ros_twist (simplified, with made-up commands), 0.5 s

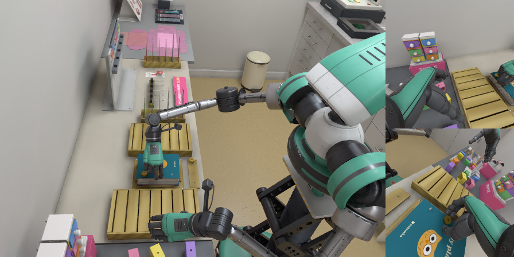R 563 -191 37, -1 0 -100, 2 100 0, 28, tips 15 26 124, 24 69 125, 6 69 125, -10 40 66, -21 39 59. L 548 115 170, 0 -56 -83, -100 0 -1, 96, tips 15 12 123, 21 -106 124, 4 -106 125, -13 -107 122, -28 -104 102. Base. Camera 640 632 1001, -18 -73 -65, -98 16 9

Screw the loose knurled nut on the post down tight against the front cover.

right_twist: {linear: {x: 0.000, y: -0.001, z: -0.002}, angular: {x: 0.00, y: 0.00, z: 0.00}}
right_gripper: {position: 0.028}
right_thumb: {thumb_x: 0.000, thumb_y: 0.000, thumb_z: 0.000}
right_index: {index_x: 0.000, index_y: 0.000, index_z: 0.000}
right_middle: {middle_x: 0.000, middle_y: 0.000, middle_z: 0.000}
right_ring: {ring_x: 0.000, ring_y: 0.000, ring_z: 0.000}
right_little: {little_x: 0.000, little_y: 0.000, little_z: 0.000}
left_twist: {linear: {x: 0.000, y: 0.000, z: 0.000}, angular: {x: 0.00, y: 0.00, z: 0.00}}
left_gripper: {position: 0.096}
left_thumb: {thumb_x: 0.000, thumb_y: 0.000, thumb_z: 0.000}
left_index: {index_x: 0.000, index_y: 0.000, index_z: 0.000}
left_middle: {middle_x: 0.000, middle_y: 0.000, middle_z: 0.000}
left_ring: {ring_x: 0.000, ring_y: 0.000, ring_z: 0.000}
left_little: {little_x: 0.000, little_y: 0.000, little_z: 0.000}
cmd_vel: {linear: {x: 0.000, y: 0.000}, angular: {z: 0.000}}
